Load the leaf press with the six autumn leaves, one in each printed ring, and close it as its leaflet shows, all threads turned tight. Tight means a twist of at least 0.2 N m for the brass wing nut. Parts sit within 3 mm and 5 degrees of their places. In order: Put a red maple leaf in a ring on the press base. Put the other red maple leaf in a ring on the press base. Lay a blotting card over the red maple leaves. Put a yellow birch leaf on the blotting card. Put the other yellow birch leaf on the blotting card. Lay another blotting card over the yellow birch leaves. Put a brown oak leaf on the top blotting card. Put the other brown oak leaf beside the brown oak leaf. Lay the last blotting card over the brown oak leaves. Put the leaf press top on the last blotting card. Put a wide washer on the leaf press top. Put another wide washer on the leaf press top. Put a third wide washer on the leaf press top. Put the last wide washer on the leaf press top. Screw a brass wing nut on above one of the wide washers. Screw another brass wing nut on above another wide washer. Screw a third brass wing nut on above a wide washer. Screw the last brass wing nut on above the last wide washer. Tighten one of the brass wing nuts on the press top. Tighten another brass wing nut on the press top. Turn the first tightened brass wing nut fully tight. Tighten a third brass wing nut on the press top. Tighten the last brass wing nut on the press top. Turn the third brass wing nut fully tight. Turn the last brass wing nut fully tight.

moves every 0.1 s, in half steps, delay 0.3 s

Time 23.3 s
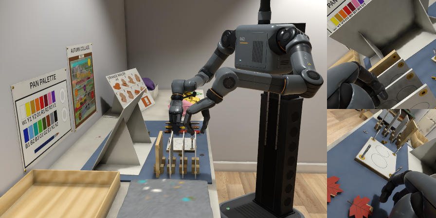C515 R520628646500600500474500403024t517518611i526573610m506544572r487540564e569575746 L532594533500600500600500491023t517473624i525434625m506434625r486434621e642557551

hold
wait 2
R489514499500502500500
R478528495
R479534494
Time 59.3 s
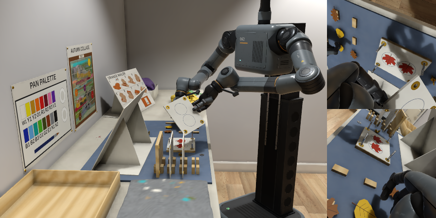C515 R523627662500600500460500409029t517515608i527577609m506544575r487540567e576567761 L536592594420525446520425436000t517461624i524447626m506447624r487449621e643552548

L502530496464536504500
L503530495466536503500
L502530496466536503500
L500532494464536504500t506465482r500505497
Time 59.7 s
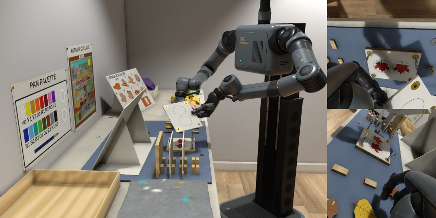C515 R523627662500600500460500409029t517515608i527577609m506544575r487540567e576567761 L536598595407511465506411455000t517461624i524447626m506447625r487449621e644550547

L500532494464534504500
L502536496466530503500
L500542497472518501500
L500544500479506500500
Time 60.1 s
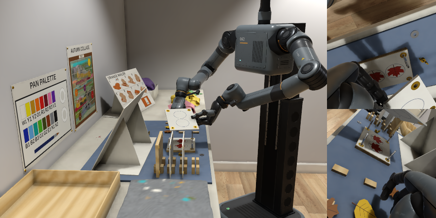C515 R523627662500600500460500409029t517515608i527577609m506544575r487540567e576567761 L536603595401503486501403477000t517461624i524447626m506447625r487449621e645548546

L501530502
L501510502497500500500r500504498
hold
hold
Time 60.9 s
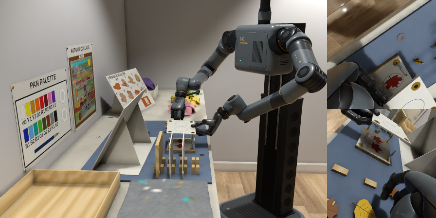C515 R523627662500600500460500409029t517515608i527577609m506544575r487540567e576567761 L536613595400500501500400500000t517461624i524447626m506447625r487448620e643551548

L500468506534466497500
L500470506536464496500
L498470507537462497500
L498468507536462499500
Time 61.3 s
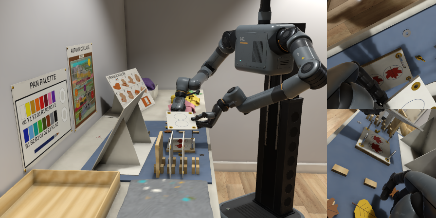C515 R523627662500600500460500409029t517515608i527577609m506544575r487540567e576567761 L536603595401503486500403476000t517461624i524447626m506447625r487448621e645548546

L500470503534464497500
L497470500536464496500
L498472494536464496500
L499474490534464497500
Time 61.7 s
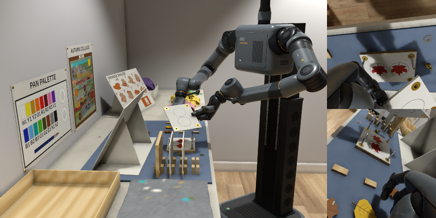C515 R523627662500600500460500409029t517515608i527577609m506544575r487540567e576567761 L536597595407511464507411455000t517461624i524447626m506447625r487448621e644550547

L500474484536464499500
L500476479536464499500
L499476477534464497500
L499476477536464496500
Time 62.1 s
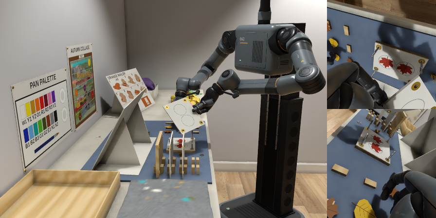C515 R523627662500600500460500409029t517515608i527577609m506544575r487540567e576567761 L536591593422528444521427435000t517461624i524447626m506447625r487448621e643553549

L498478476536462496500
L499478474534464497500
L499476474534464497500
L499476474536464496500
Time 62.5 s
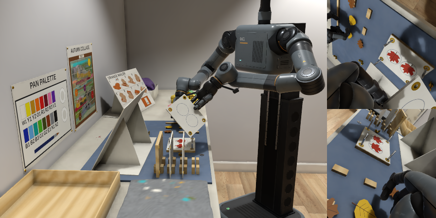C515 R523627662500600500460500409029t517515608i527577609m506544575r487540567e576567761 L537587588439546435539446425000t517461624i524447626m506447625r487448621e643553549

L498476473537462497500
L498478470534464497500
L499482464534464497500
L498484454534464497500
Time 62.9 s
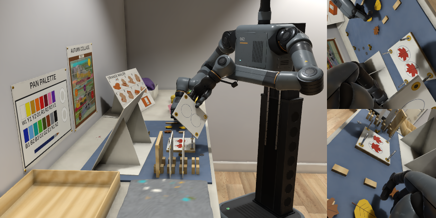C515 R523627662500600500460500409029t517515608i527577609m506544575r487540567e576567761 L537583583456563435555462426000t517461624i524447626m506447625r487448621e644554549

L498490439534464497500
L496494427536464496500
L494500419537464497500
L493500414536464499500
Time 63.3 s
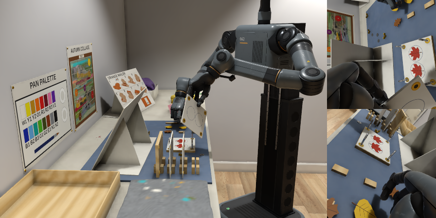C515 R523627662500600500460500409029t517515608i527577609m506544575r487540567e576567761 L537579574476581447576481438000t517461624i524447626m506447625r487448621e645554549

L495502415534464497500
L496504419531466497500
L497502434524474498500e499492496
L497500453518480500500
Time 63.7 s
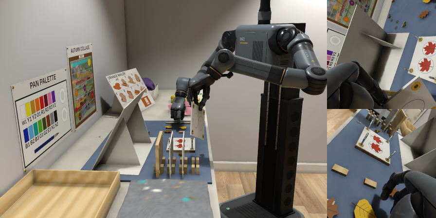C515 R523627662500600500460500409029t517515608i527577609m506544575r487540567e576567761 L536580557490594466590494457000t517461624i524447626m506447625r487448621e648553549

L498500476510490499500
hold
hold
Lt505465482i497529484m500505497r500504498
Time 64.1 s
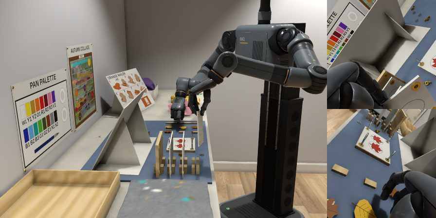C515 R523627662500600500460500409029t517515608i527577609m506544575r487540567e576567761 L536581545496598483596499473000t517461624i524447626m506447625r487448621e647552548

hold
hold
L501500502
hold
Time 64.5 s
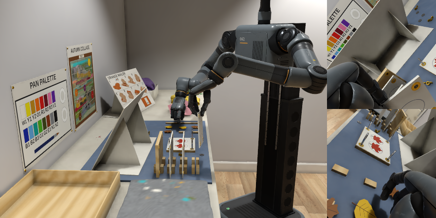C515 R523627662500600500460500409029t517515608i527577609m506544575r487540567e576567761 L536581545497598483596498473000t517461624i524447625m506447624r487448621e647552548

hold
hold
R496490474500496500500t500498502i500502502
R492480444500492500500
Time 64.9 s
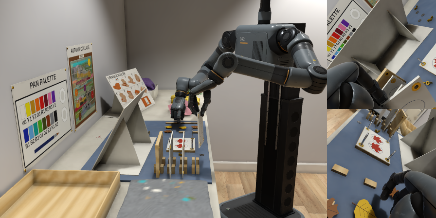C515 R523627662500600500460500409029t517515608i527577609m506544575r487540567e576567761 L536581545497598483596498473000t517461624i524447625m506447624r487448621e647552548

R488478415500490500500
R487482401500488500500
R486486391500488500500
R486492388500488500500
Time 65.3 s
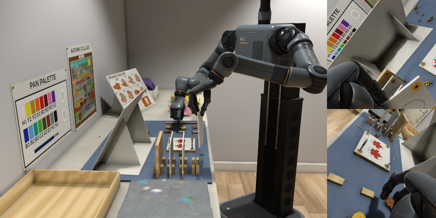C515 R521624652500600500464500407032t517513610i527579611m506544575r487540567e570570754 L536581545497598482596498473000t517461624i524447625m506447624r487448621e647552548

R486496388498486501500
R486498391498486501500
R486502391498488501500
R486506391498488501500
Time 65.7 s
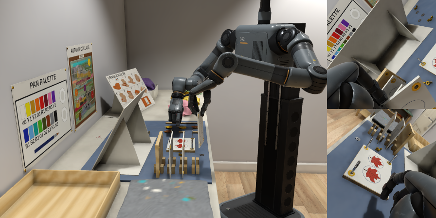C515 R519623631500600501472501404032t517513610i527580611m506544575r487540567e561574739 L536581545497598482596498473000t517461624i524447625m506447624r487448621e647552548

R486510391498486501500
R487514398500488500500
R488514418497492500500
R492514441497494500500
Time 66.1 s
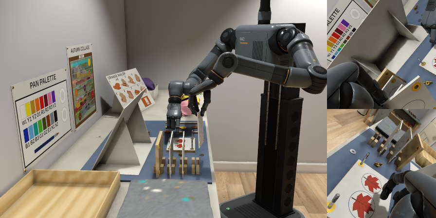C515 R516623607500600501482501402032t517513610i527580611m506544575r487540567e553574717 L536581545497598482596498473000t517461624i524447625m506447624r487448621e647552548

R497508471498496501500
R499502493
hold
hold
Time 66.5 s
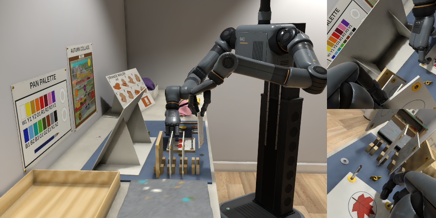C515 R514626591501600501489501401032t517513610i527580611m506544575r487540567e550570698 L536581545497598483596498473000t517461624i524447625m506447624r487448621e647552548

R499476498500506500500
R497452497500514500500
R497444497500528500500
R502448499500540500500
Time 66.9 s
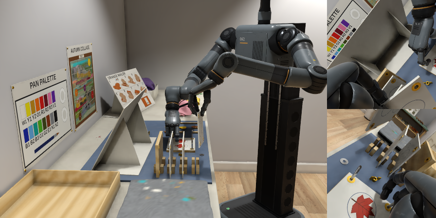C515 R514625590500600500487500401032t517513610i527580611m506544575r487540567e549569697 L536581545497598483596498473000t517461624i524447625m506447624r487448621e647552548

R504452499498546501500
R502454499498550501500
R502456499500550500500
R506458500500548500500
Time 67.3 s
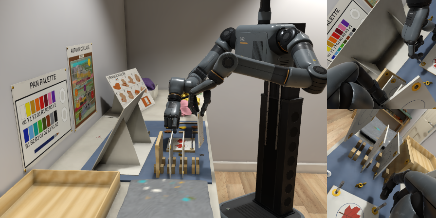C515 R514614590500600500466500406032t517513610i527580611m506544575r487540567e550570698 L536581545497598483596498473000t517461624i524447625m506447624r487448621e647552548

R508458503500548500500
R512464505500548500500e503498482
R518488508501548502500e498496488
R520516512501548502500e501498492
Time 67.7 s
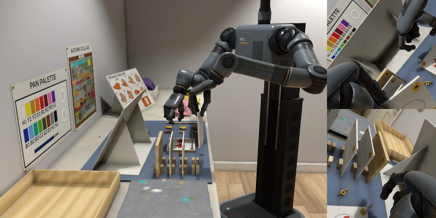C515 R515605590500600499435500424032t517513610i527580611m506544575r487540567e554573695 L536581545497598483596498473000t517461624i524447625m506447624r487448621e647552548

R519534510502550499500e499496490
R515540508502550499500e495490485
R512542505500548500500e508498475
R511542504500548500500e522506468
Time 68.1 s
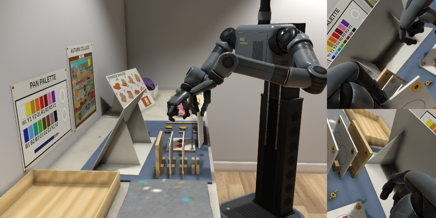C515 R519605592500600500410500457032t517513610i527580611m506544575r487540567e555573692 L536581545497598483596498473000t517461624i524447625m506447624r487448621e647552548

R510544502500548500500
R510542502501548502500
R508542501500548500500
R507540499500544500500
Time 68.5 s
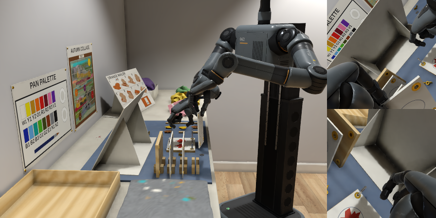C515 R521614593500600499400500492032t517513610i527580611m506544575r487540567e559574686 L536581545497598483596498473000t517461624i524447625m506447624r487448621e647552548

R507538499500534500500e515488466
R507536499500524500500e500486476
R503522500500512500500e497490487
R500506500500504500500
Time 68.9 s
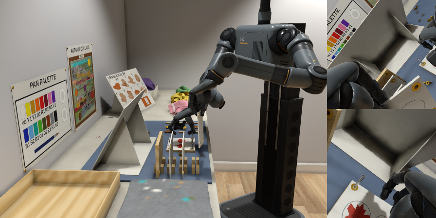C515 R523623593500600500403500524032t517513610i527580611m506544575r487540567e565573677 L536581545497598483596498473000t517461624i524447625m506447624r487448621e647552548

hold
hold
R490518488e490484485
R479534476e486468468
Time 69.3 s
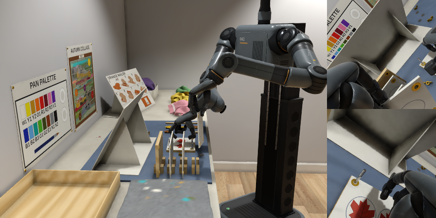C515 R523626593500600500404500530032t517513610i527580611m506544575r487540567e565571675 L536581545497598483596498473000t517461624i524447625m506447624r487448621e647552548

R479536478e490468469
R490530488e496480480 Lt506465482i497529484r500504498
R496518495e498490491
hold
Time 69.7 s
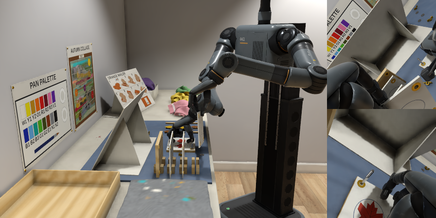C515 R520632590500600500404500529032t517513610i527580611m506544575r487540567e563566670 L536581545497598483596498473000t517461624i524447625m506447624r487448621e647552548

Rt501500500
hold
Rt501503498i500497498
Rt500505499i499495499
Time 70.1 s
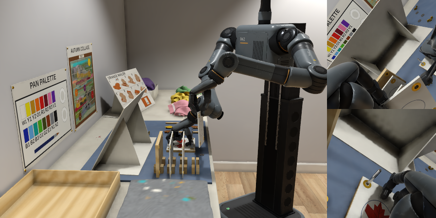C515 R520633589500600499404500529032t517513609i527579611m506544575r487540567e562565669 L536581545497598482596498473000t517461624i524447625m506447624r487448621e647552548

hold
Rt500505500i500495500
Rt500504500i499495500
Rt500502500i500498500
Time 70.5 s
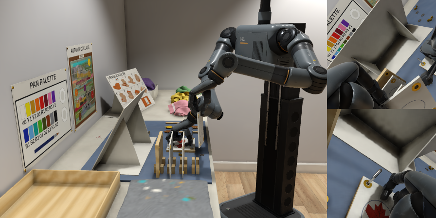C515 R520634589500600500404500529027t517517608i527576609m506544575r487540567e562565669 L536581545497598483596498473000t517461624i524447625m506447624r487448621e647552548

Rt500499500i500499500m500500499r500500499
Rm500500498
Rr500500498e494496502
Rt500501500i500498500
hold
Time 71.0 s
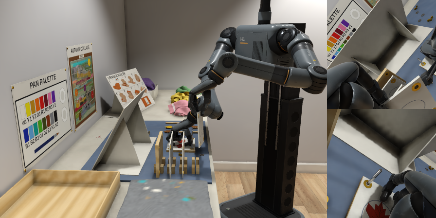C515 R520634589500600500404500529025t517518608i526574609m506544575r487540566e562565669 L536581545497598483596498473000t517461624i524447625m506447624r487448621e647552548

Re491494502
R501502502
R501500502e490492501 L500500500
Re491492502
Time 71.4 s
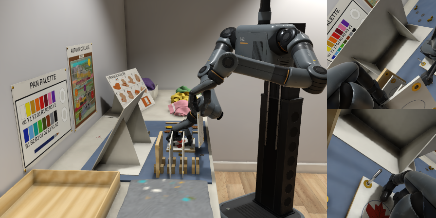C515 R520634589500600500404500529025t517518608i526574609m506544573r487540565e562564669 L536581545497598483596498473000t517461624i524447625m506447624r487448621e647552548

hold
Re491492502
R501498502
R500498500
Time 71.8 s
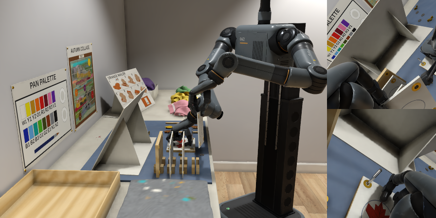C515 R520634589500600500404500529025t517518608i526574609m506544573r487540565e559563669 L536581545497598483596498473000t517461624i524447625m506447624r487448621e647552548

Re494494500
R500496500
R500488500
R500478500500498500500
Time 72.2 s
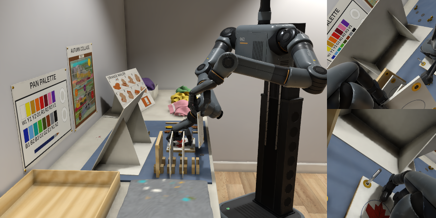C515 R520634589500600500404500529025t517518608i526574609m506544573r487540565e558561669 L536581545497598483596498473000t517461624i524447625m506447624r487448621e647552548

R498470501
R498466501500496500500
R498478501 Lt507466482i497529484m500505498r500503499
R500492500
